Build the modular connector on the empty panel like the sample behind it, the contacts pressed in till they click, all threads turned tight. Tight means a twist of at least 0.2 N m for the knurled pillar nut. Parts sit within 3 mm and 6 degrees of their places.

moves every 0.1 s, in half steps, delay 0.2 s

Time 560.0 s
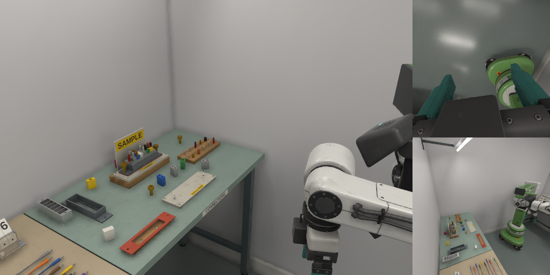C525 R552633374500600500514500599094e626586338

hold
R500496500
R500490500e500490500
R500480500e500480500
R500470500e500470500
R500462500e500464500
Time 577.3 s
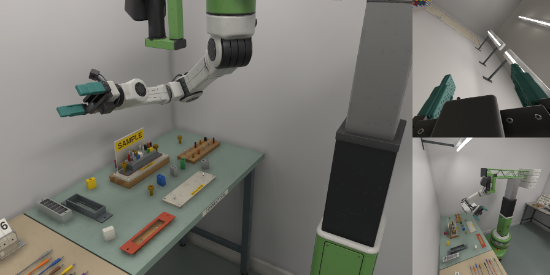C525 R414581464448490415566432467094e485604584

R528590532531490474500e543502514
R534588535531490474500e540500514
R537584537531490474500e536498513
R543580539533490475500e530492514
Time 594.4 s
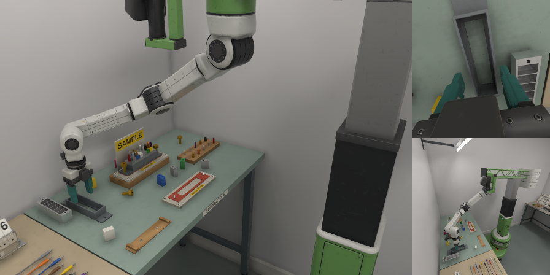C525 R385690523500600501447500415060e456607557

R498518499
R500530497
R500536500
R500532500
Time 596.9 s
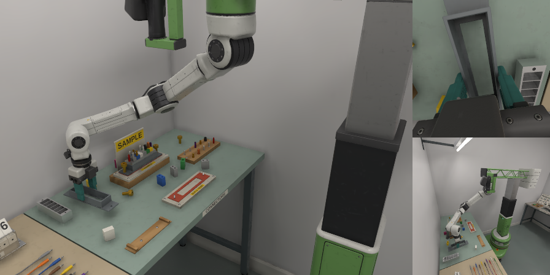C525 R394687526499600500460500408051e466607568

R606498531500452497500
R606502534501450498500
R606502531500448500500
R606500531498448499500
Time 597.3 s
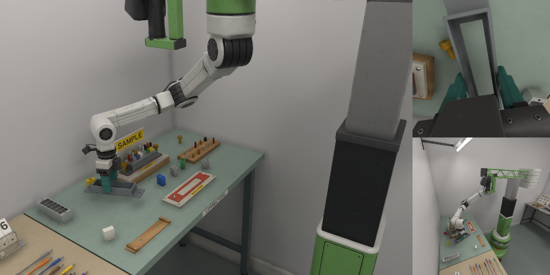C525 R416685533499600500493500400051e484607581

R605500532500448497500
R605500532500448497500
R605500532501448498500
R605500532500448500500e572454537
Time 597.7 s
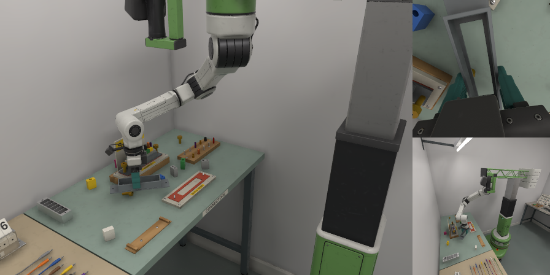C525 R438685540499600500532500405051e501599592

R605502532498450499500
R605500532500454497500
R602502533501458498500
R596508531500460500500
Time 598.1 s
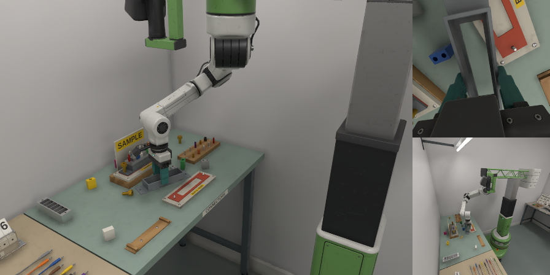C525 R461686547499600500565500424051e516588600

R577514523500468500500
R547516515501480498500
R522514507500490497500
hold
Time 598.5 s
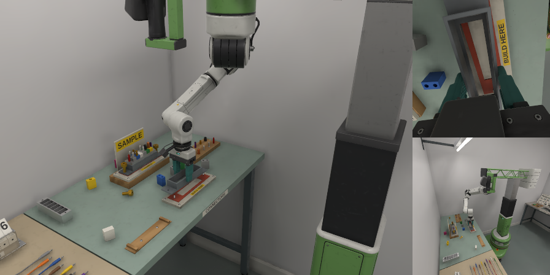C525 R480688552499600500583501444051e525580603

R500500500500500500500
hold
hold
hold
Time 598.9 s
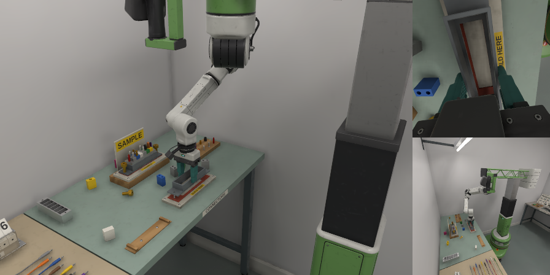C525 R481690553500600499584500446051e524580603

hold
R501498498
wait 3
R498500499
R498502499
R500504500
R502504501
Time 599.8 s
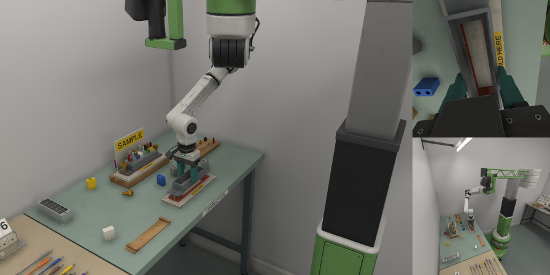C525 R481690553500600499584500446051e524581603

R500506500
R500508500
R500510500
R500510500
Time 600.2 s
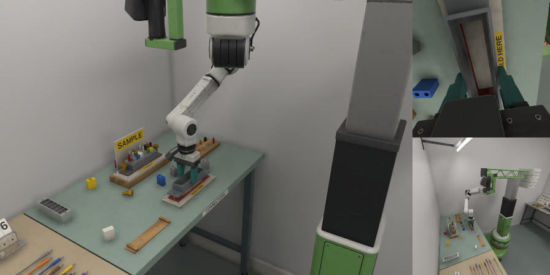C525 R481692553500600499584500446051e524582602

R500510500
R500508500
R500508500
R500510500
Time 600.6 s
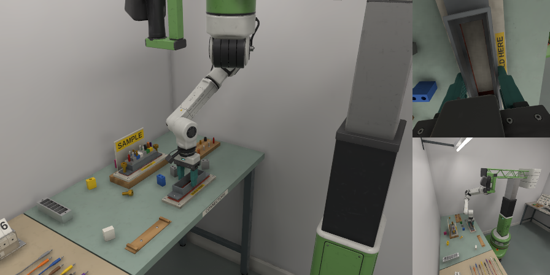C525 R481694553500600499584500446051e524583602

R500498500
hold
hold
hold
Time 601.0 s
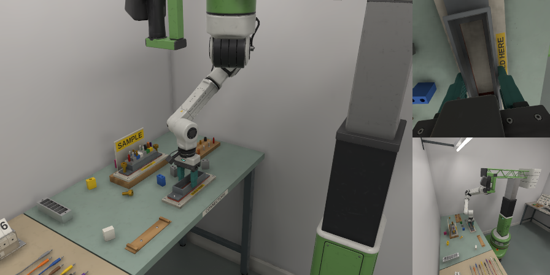C525 R481695553500600499584500446051e524583602

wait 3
R502498501
R502500501
R503500502
R505500504
R502500504
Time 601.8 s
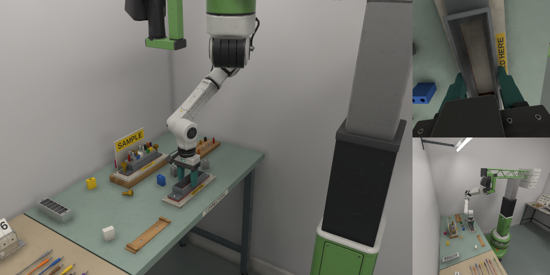C525 R481695553499600499584500446051e524583602

R499500504
hold
R500498500
R501498498
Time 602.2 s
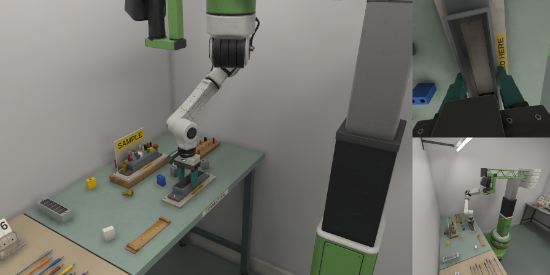C525 R481695553500600499584499446051e524583602

R502498497
R501498498
R499498502
R499502502
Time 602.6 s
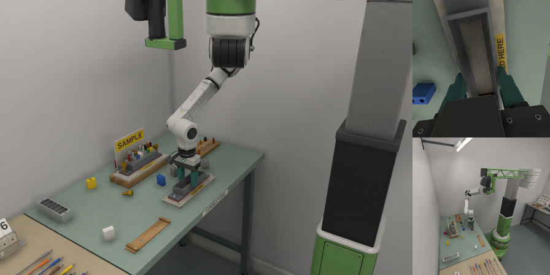C525 R481695553500600500584500446051e524584602

R500506500
R500508500
R500498500500500500500
hold
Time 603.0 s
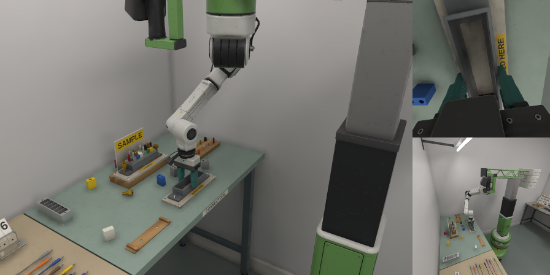C525 R481696553500600500584500446051e523584601

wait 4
R500498500499500502510
R500500500499500502506
hold
hold
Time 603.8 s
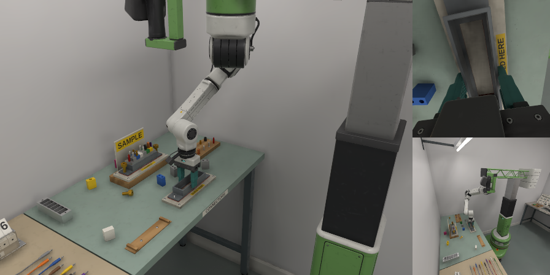C525 R481696553500600500584500446051e523584602

hold
hold
hold
R502490501
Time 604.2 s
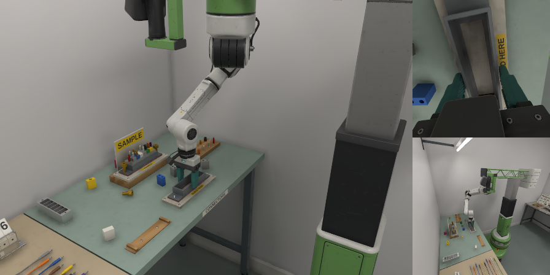C525 R481696553499600500584500446057e524584602

R502478501
R500456503
R500432510
R502418527
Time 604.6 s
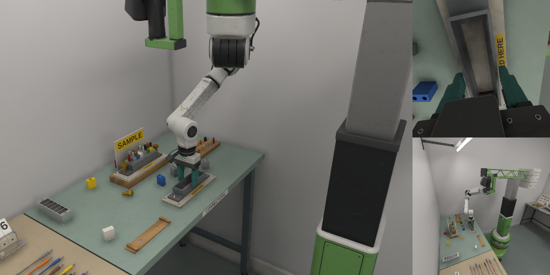C525 R481691553499600499584500446057e524580603

R502418545
R502426565e546422506
R503440579e564432500
R506454589e567450492
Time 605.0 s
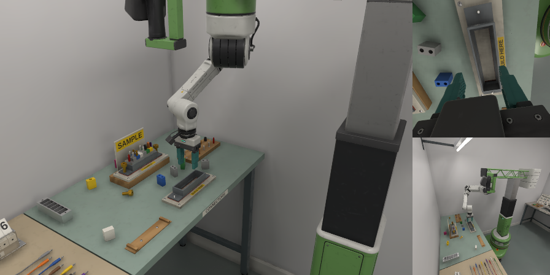C525 R481673563499600500584500446057e530563606

R503464595e560462489
R504472598e543464491
R505476599e529466492
R504478601
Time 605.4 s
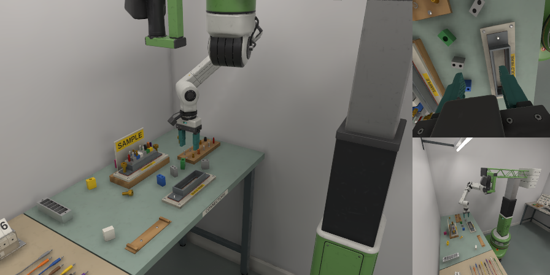C525 R483665583500600499584500446057e542553604

R504476601
R504478601
R504480601501500498500
R505484596
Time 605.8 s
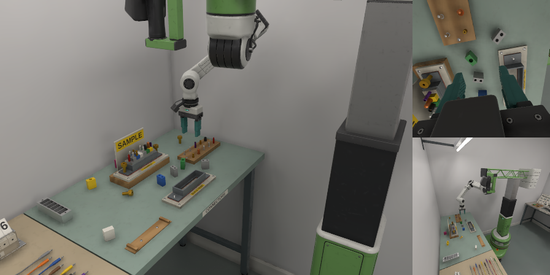C525 R483660605499600499584500446057e546548603

R503488589
R503498569
R503510541
R501512518
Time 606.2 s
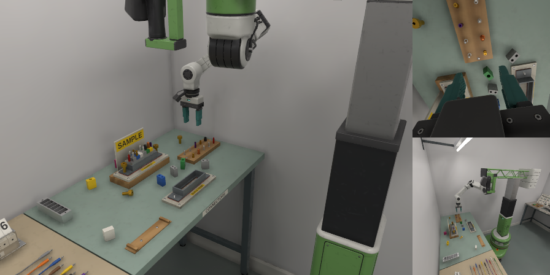C525 R484658624500600499584499446057e547550603

hold
hold
hold
R500504500
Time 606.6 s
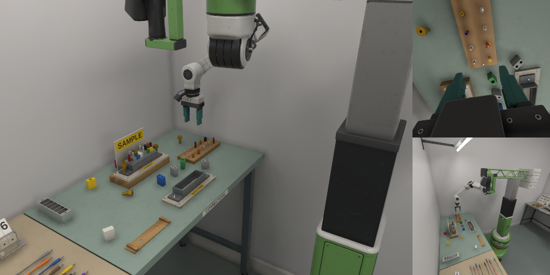C525 R484659626500600500584500446057e546551603

R500518500e503522500
R500536500e503538500
R501548498e500548500
R500546500e500546500
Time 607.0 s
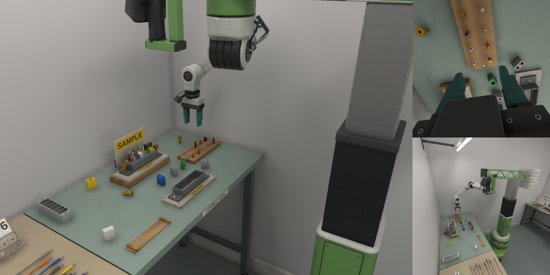C525 R484664626500600500584500446057e546556603

R500544500e500544500
R500544500e500544500
R500540500e500542500
R500532500e502532501
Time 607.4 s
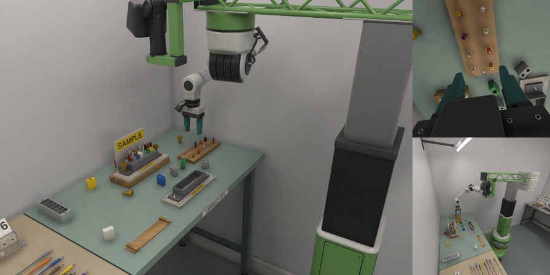C525 R484674626500600500584500446057e546566603

R500516500e503520500
Re503506500
hold
hold
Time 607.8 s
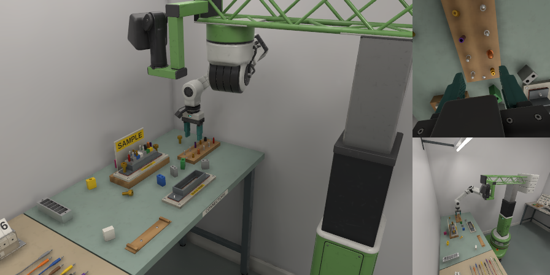C525 R484678626500600500584500446057e547571603

hold
R493504512500492500474
R483508530500482500500
R469514555500464500500
R458520574500448500500
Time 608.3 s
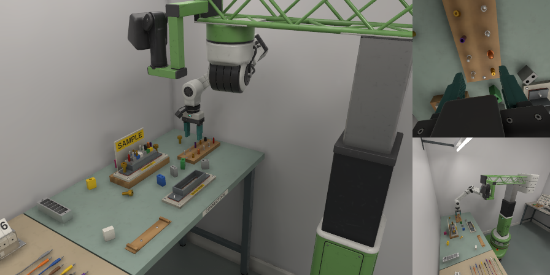C525 R483679628500600500587500450057e545573604

R450526588502436501500
R448524594502430501500
R450524591502430501500
R453522585503438500500
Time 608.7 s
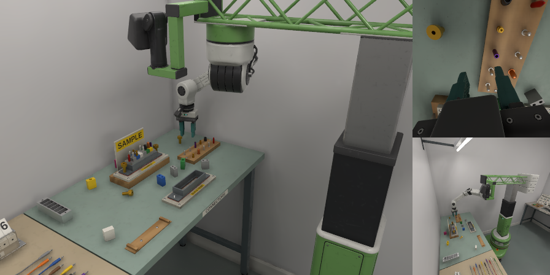C525 R474683645500600499599500488035e531584605

R464518564503456500500
R478510541502474501500
R492504519
R497500507
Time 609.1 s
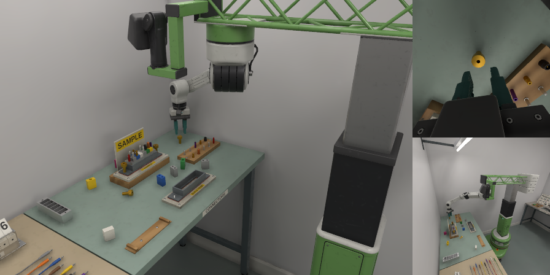C525 R465688660500600499596500527031e513595604

hold
hold
R500506500
R500514500
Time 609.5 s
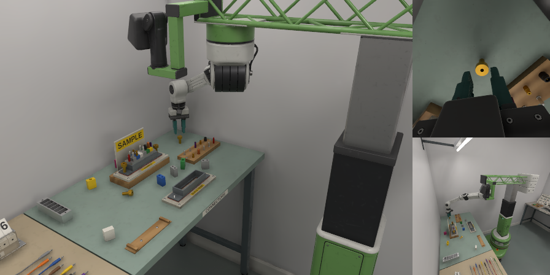C525 R465688662499600500595501530031e512595604

R500526497
R501532498
R502528501
R500520500
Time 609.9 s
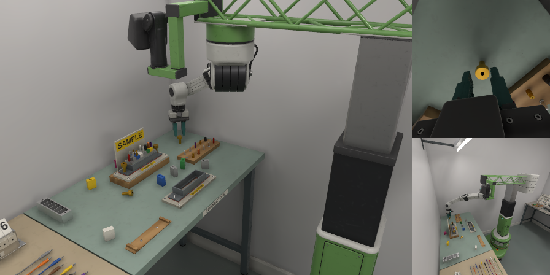C525 R465693662499600500596501530031e510599602

R500508500501498498500
hold
hold
R501500498
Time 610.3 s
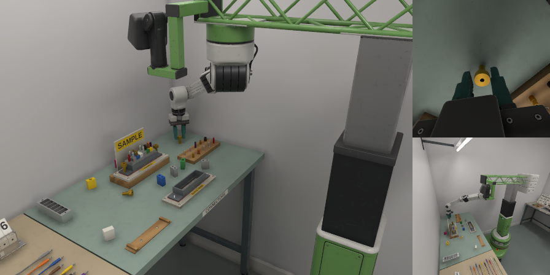C525 R465696662500600500595500530031e508601602

hold
R500500500500500500490
hold
hold
hold
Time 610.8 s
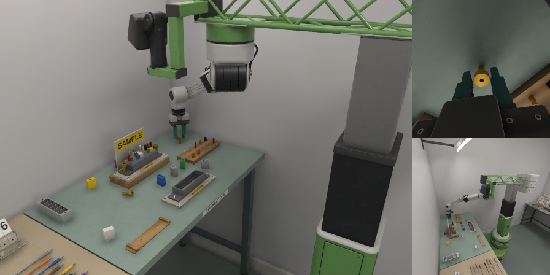C525 R465696662500600500595500530028e508601601

R500496500
R501486498
R503474493500500500496
R514464473500496500500
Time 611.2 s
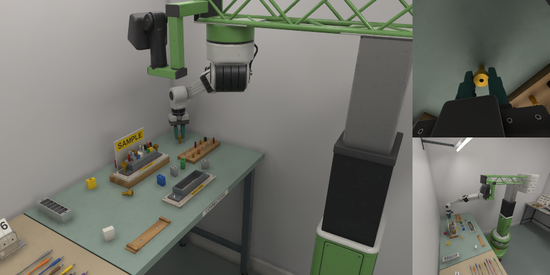C525 R465695662500600500595500530024e509600602

R527456450500488500500e596454515
R539458432499482502500e605454510
R544466420499480502500
R549472413498480499500
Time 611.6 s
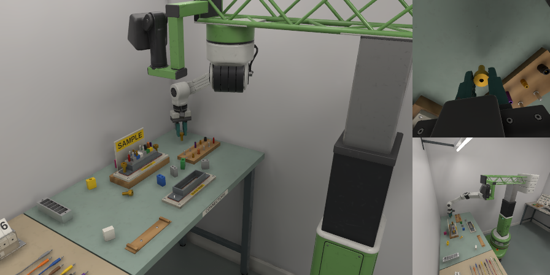C525 R470687652500600501593500538024e527591605

R547472412498480499500
R545474418497482500500
R540476427497484500500
R530482447498488499500
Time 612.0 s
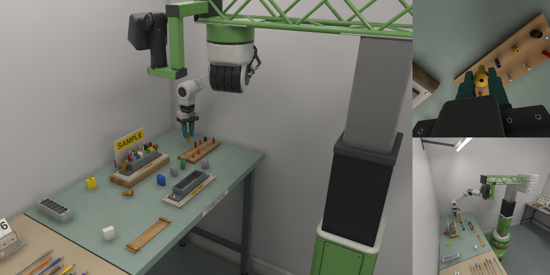C525 R480681634500600501586500551024e544580603

R516488467500492500500
R507496485
R502498494
hold
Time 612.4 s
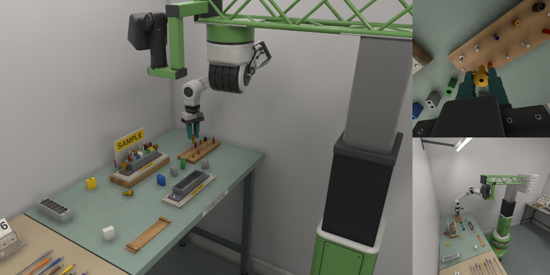C525 R484678626500600500583500556024e550576602

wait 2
R500490500e500492500
R500474500e500476500
R500458500e500460500
R500448500e500452500
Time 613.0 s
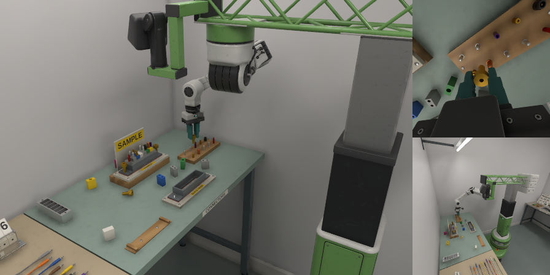C525 R484677626500600500583500556024e551574601

R500446500e500450500
R500450500e500452500
R500454500e500456500
R500462500e497462500
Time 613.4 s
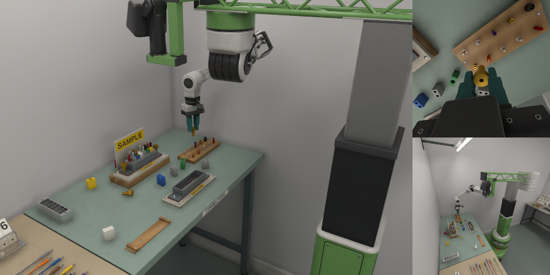C525 R484666626500600500583500556024e551563601

R501478498e497474500
hold
R500500500
hold
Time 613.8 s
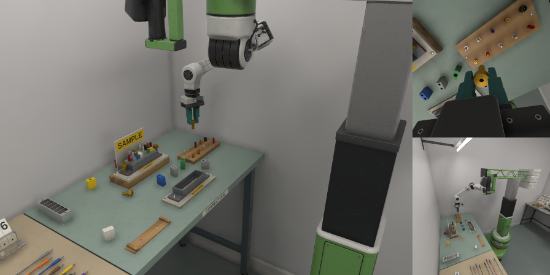C525 R484659626500600500583500556024e550557601

hold
hold
R503504490500496500500
R507512475500492500500
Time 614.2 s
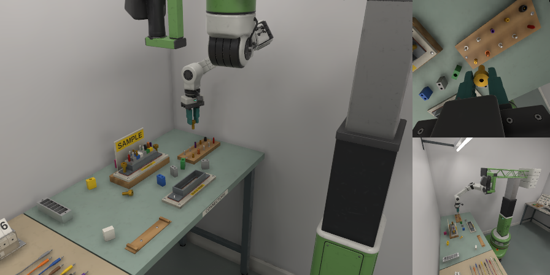C525 R484660626500600500583500556024e550558601

R512522453500486500500
R516532436500478500500
R520540424500470500500
R521544417498466499500
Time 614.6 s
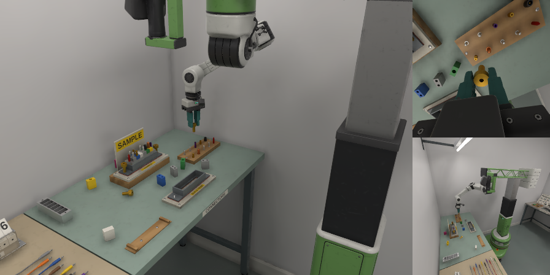C525 R486663619500600500578500563024e553559600

R520546414498464499500
R522546412500462500500
R523544413500462500500
R522542415500464500500e501530496
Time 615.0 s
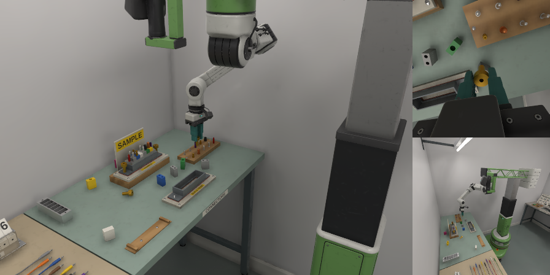C525 R490673601500600500559500581024e554562600

R520540421500468500500e501532496
R519536428500474500500e498530496
R514526447498482499500e495524496
R508518468498490499500
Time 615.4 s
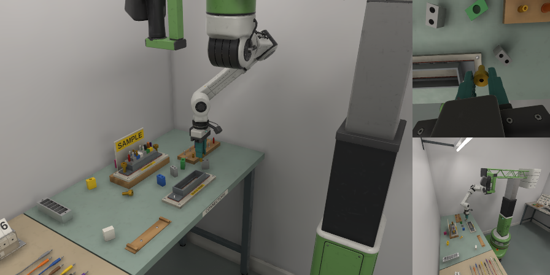C525 R495683583499600500537500593024e554569599

R504508485
hold
hold
hold
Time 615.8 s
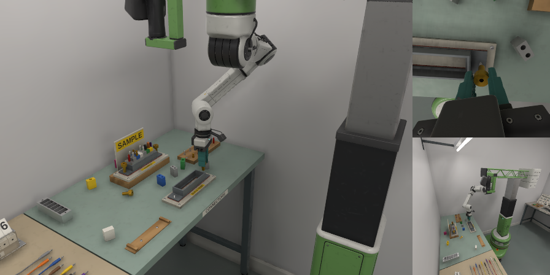C525 R497686577500600500530500595024e554571598

R500500500
R500504500
R500506500
R500506500
R500506500
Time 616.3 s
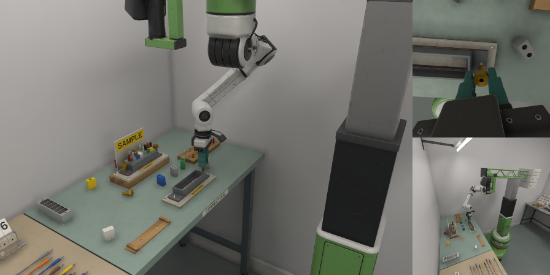C525 R497687577500600500531500595024e554572598

R500506500
R502508501
R500508500
R500508500
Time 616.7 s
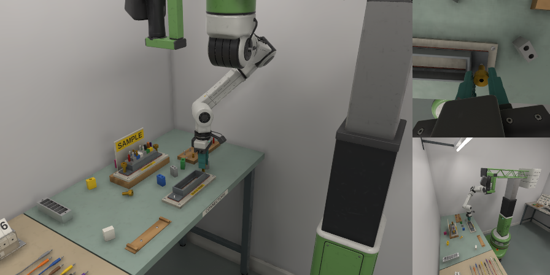C525 R497689577500600500531500595024e553573598

R500508500
hold
R500498500
hold
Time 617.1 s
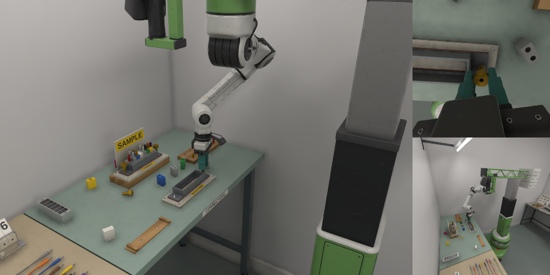C525 R497690577500600500531500595024e553574598

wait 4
R500498500501544498500
R500498500501590498500e555548460
R500500500500606500500
R500500500502608501500e557558445
R500500500500608503500e554560438
